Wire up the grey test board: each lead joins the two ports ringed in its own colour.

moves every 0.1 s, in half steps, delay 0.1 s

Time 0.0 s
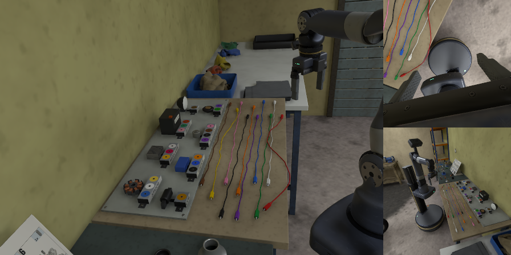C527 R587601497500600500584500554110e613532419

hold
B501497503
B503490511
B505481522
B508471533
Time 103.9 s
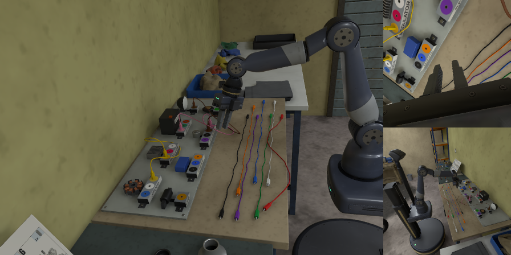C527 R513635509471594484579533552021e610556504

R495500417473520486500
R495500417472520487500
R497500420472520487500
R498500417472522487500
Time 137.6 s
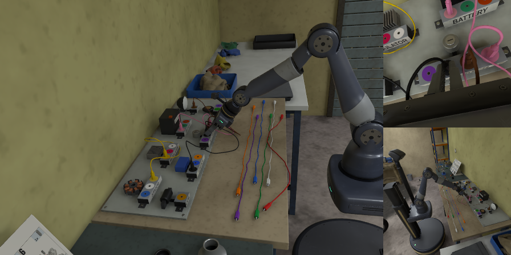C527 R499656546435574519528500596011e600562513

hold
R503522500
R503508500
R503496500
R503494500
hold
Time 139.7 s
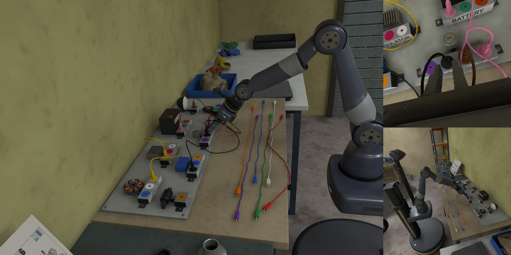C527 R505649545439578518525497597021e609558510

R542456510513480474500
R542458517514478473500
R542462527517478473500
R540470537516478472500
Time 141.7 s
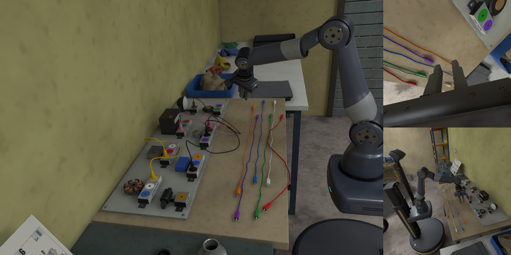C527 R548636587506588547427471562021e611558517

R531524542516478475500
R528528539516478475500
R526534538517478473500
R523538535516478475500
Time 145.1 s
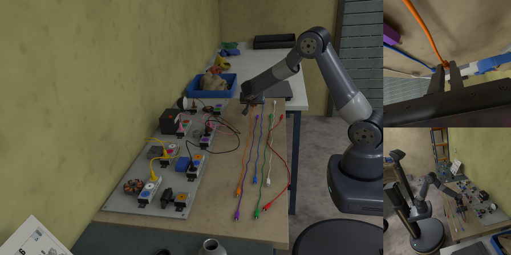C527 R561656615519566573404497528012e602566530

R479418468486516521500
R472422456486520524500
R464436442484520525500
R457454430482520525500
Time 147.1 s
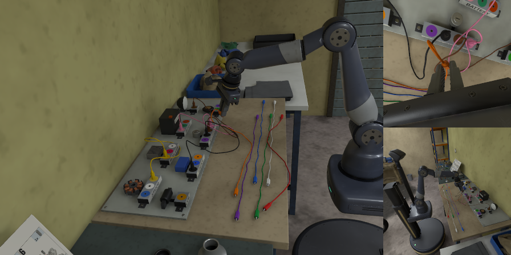C527 R514633537470594519474473593012e610557506

R459496423483520524500
R457496421482520525500
R455498421483520527500
R456502423483520527500
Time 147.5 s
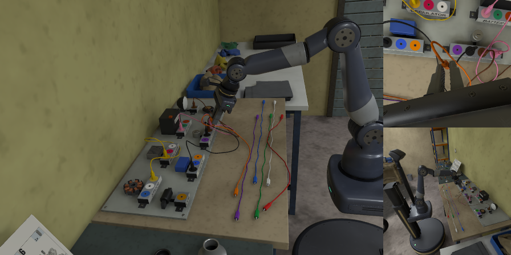C527 R504632520456589513493482598012e610556502

R455514428483520527500
R453528435483518527500
R458550454483518524500
R466562473486516521500
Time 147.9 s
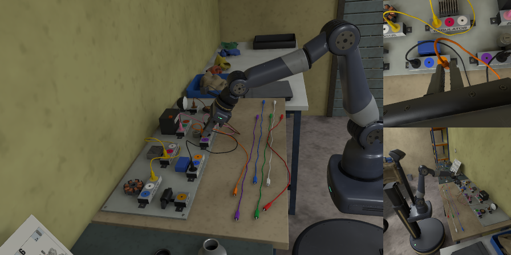C527 R494639506442581510510495599012e606558499

R477556490491512515500
R489538499496506508500
R496518501
R500506500498500501500
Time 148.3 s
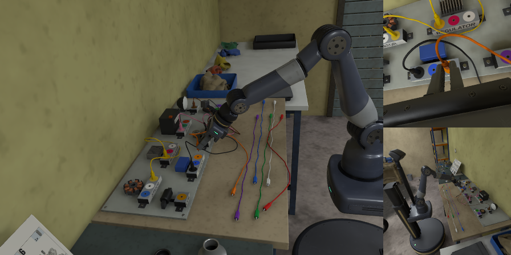C527 R490648505436576510516500599012e601560498

R501498502
hold
hold
hold
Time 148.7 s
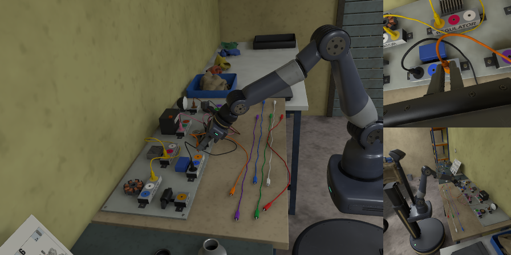C527 R490648505436576510516500599012e601560498

hold
hold
hold
hold
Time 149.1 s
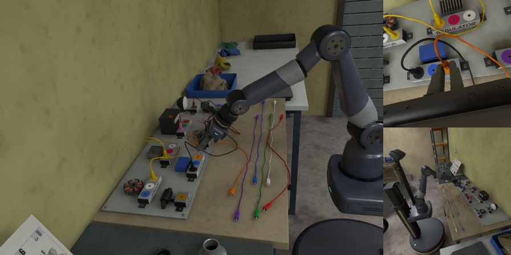C527 R490648505436576510516500599012e601560498

hold
hold
hold
R498510501
R497518502500498500500
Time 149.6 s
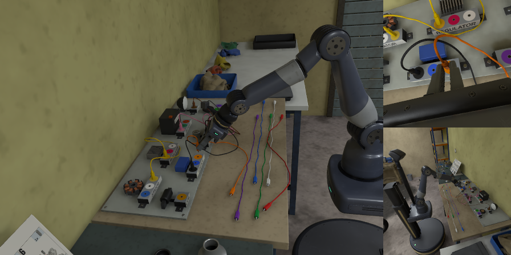C527 R490649505436576510516500599012e600561498

R497520502
R497514502
R498512501
R501508502
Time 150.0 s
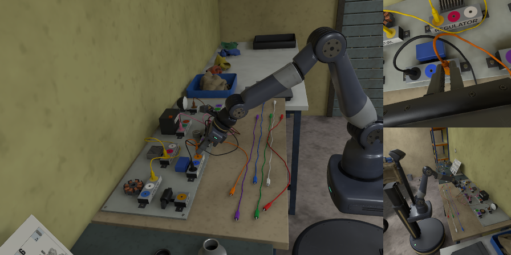C527 R489653505436576509515500599012e598562498

R501506502
R498508501
R500512500
R501518502
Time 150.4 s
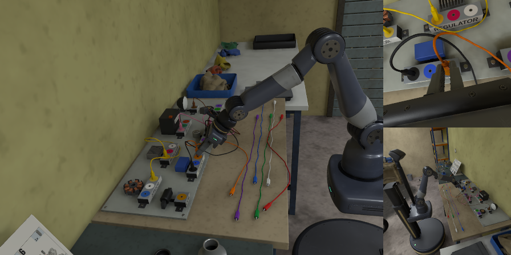C527 R489653505436576509515500599012e597562499

R501524502
R501528502
R503528500
R503532500
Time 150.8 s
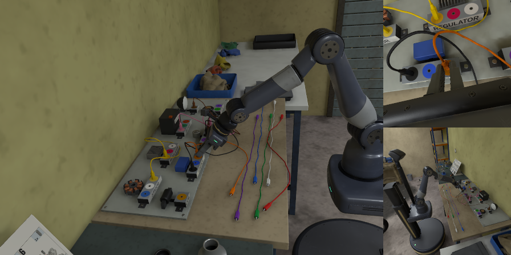C527 R489655505435575509515501599012e596563499

hold
hold
hold
R504510502
R504498502
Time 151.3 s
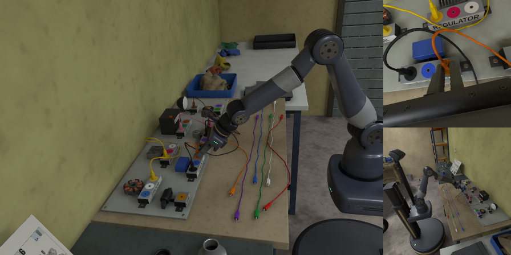C527 R489656505434575510515500599012e596563498

R503494500
hold
hold
R503498500
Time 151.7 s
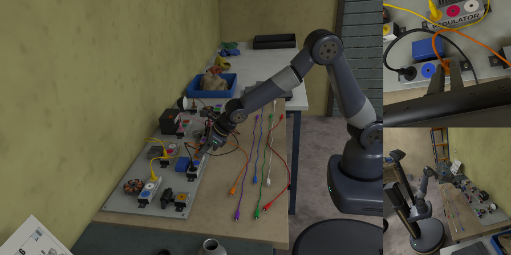C527 R489656505436577509515500599012e596563498

hold
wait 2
R503498500500500500510
R503498500500500500509
hold
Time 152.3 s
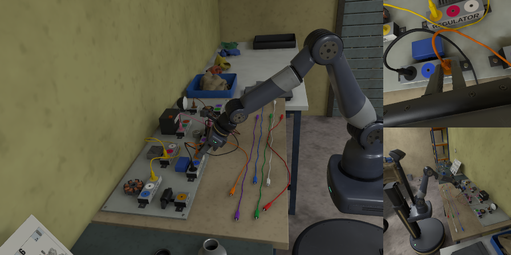C527 R489656505436576510515500599021e596563498

hold
R504494502
R513484500
R520476499498502501500
R523472497496504498500
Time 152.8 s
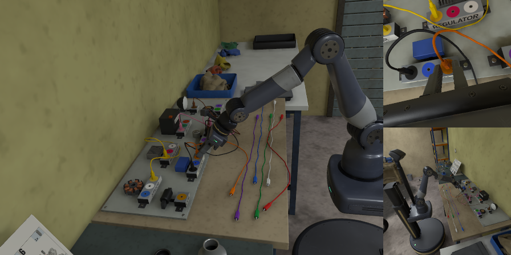C527 R491654505436576509515500599021e599561498

R525470496491508495500
R523470494483516491500
R522472492477522488500
R524470491473524486500
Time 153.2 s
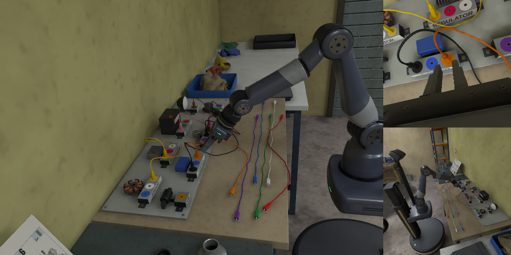C527 R496648503441580508524509597021e604559498

R525472490473522486500
R524470488473522486500
R523472487473524486500
R522474485475524484500
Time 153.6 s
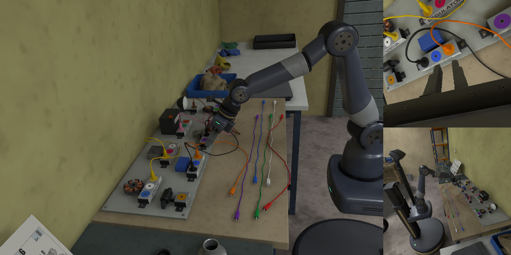C527 R501642501451587500542524587021e607557499

R521474481475522484500
R521476478473522486500
R521480475473524486500
R520488474473522486500
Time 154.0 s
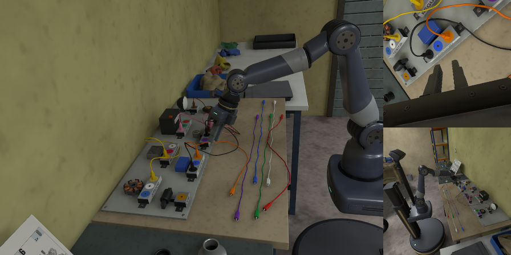C527 R505637496460591490560534572021e609557499

R520492471473522486500
R522498473476522486500
R522502473473524486500
R522506473473524486500
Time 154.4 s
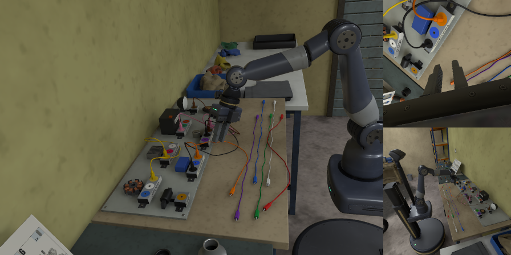C527 R509636490467592479575539554021e609557499

R521510475473522486500
R521512475473522486500
R520512477474522487500
R517514476475524484500
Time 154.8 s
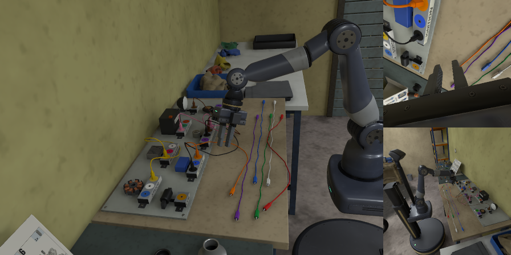C527 R514638484473590466587538531021e609557500

R515514478475524484500
R515518478473522486500
R514518476474522487500
R512520477474524487500
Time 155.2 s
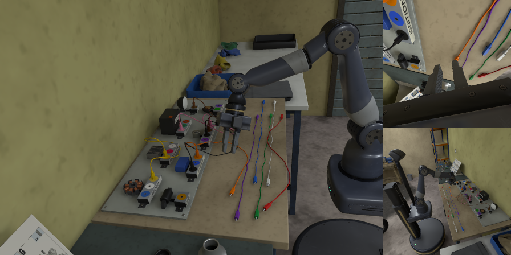C527 R517642479475585453594532509021e608557501

R511520478473524486500
R509520480473522486500
R507522479473522486500
R507524479473524486500
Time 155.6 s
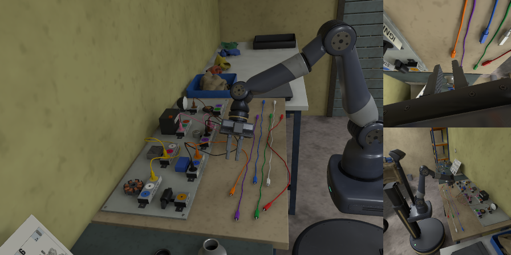C527 R519646474475577442597521486021e605558502

R507524479473524486500
R505524481476522486500
R503526482477520488500
R503522482484514493500
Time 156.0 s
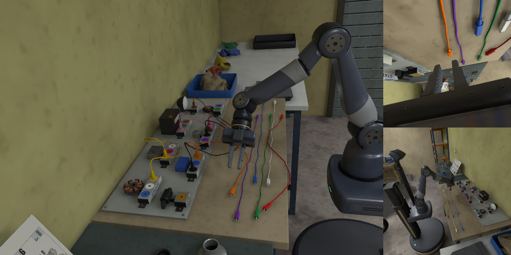C527 R519652469472568432594506467021e601560502

R503518485491510495500
R502508493496504498500
hold
hold
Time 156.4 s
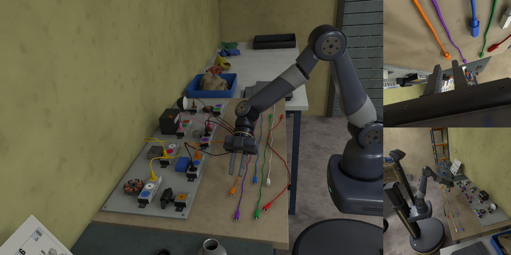C527 R520655467470564430592500461021e600561502

hold
R497502490
R492508478
R490512472
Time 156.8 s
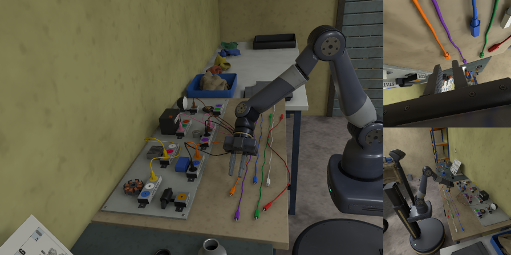C527 R519656464470564430592500461021e598562501

R489514470497500500500
R489516470
R489520473
R492520481
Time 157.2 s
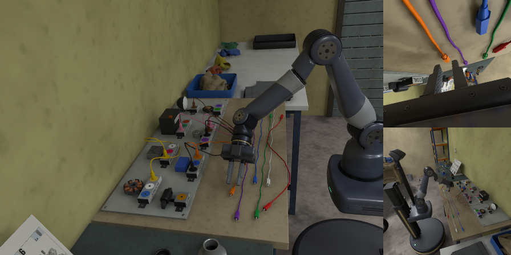C527 R516660458470564429592500461021e594564499

R497520490
R499514496
hold
hold
